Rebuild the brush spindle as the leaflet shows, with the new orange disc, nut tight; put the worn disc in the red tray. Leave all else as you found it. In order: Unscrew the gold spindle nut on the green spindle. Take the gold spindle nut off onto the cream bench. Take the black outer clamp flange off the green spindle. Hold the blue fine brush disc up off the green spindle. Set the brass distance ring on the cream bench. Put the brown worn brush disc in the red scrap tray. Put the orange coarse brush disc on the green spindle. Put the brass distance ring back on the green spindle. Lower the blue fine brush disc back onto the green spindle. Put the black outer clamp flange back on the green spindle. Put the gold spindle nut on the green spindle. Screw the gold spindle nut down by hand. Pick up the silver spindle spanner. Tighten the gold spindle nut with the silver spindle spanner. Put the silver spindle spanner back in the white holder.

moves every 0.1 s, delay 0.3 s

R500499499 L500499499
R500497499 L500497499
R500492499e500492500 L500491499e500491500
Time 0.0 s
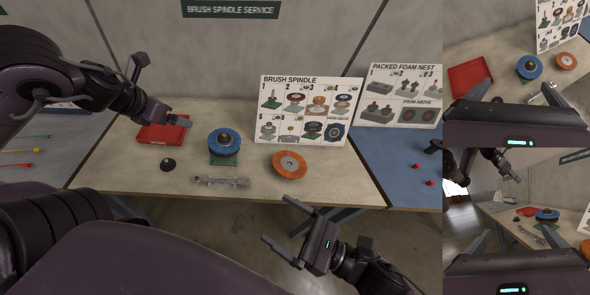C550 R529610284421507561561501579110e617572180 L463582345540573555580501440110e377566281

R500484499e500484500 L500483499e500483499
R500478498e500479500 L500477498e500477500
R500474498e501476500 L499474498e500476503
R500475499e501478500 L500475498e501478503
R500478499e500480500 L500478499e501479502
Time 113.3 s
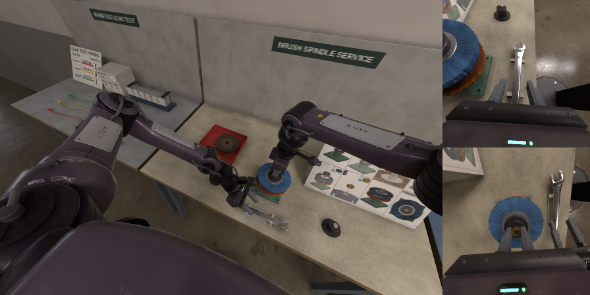C550 R552648338500600500433500425018e582554275 L529670309560574470456499410044e429569329

R501500498500554500500e497503501
R501500498500551500500e497502501
R501500498500544500500
R500499498500526500500
R500497498500509500500
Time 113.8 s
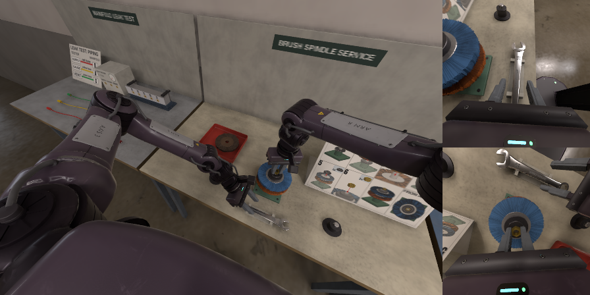C550 R552648338500600500403500525018e582554275 L529669310560574470456500410044e429568329

hold
hold
R500497498500500500515
R500497498500500500509
hold
R500497498500496500500
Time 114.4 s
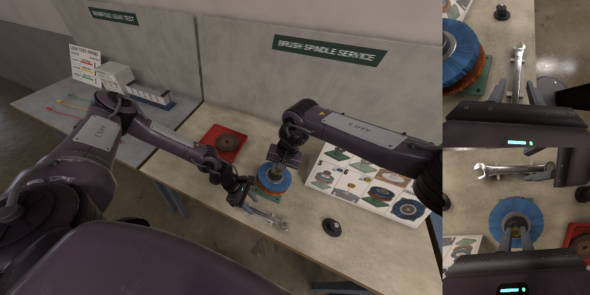C550 R552648337500600500408500540018e582555274 L529669309560574470456500410044e429568328

R500497498500481500500
R501498497500464500500
R501500498500453500500e494489502
R501500499500448500500 Le503501501
R500499498500446500500
R501498498500446500500
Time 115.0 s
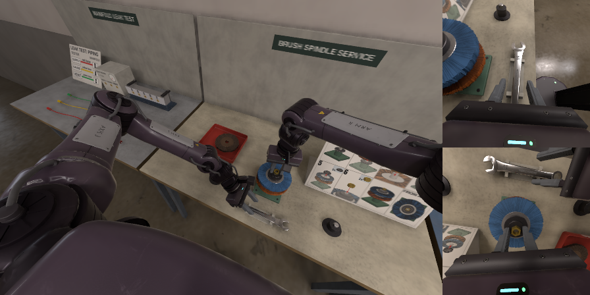C550 R552647338500600500400500494027e582550275 L529668310560574470456500410044e429568329

R501501497500445500500
R500499499500445500500
R500499498500446500500
R500499498500446500500e493494502
R501500498500445500500e497499501
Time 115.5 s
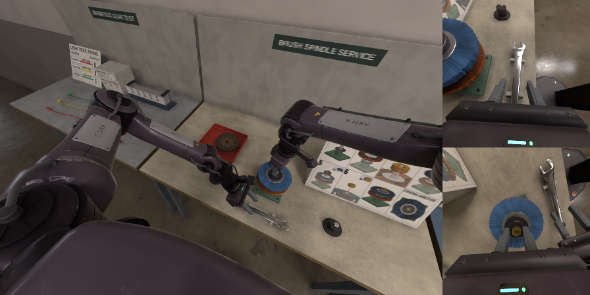C550 R552647338500600500446500416027e578543275 L529668309560574470456500410044e429568329

R501500498500445500500e498502501
R501500498500446500500e499504501
R501499498500446500500e499503501
R501499498501446500500e498500501
R500500498501445500500e498501501
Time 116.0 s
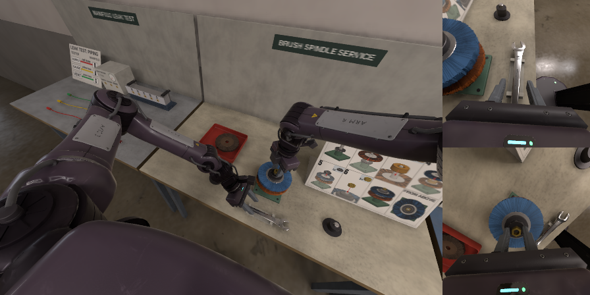C550 R552647338500600500545500411027e577541275 L529668309560574470456500410044e429568329

R500500498500445500500e498502501
R500499499500446500500e497503502
R501499499500446500500e497503502
R501500498500445500500e499503501
R501500498500445500500e499503501
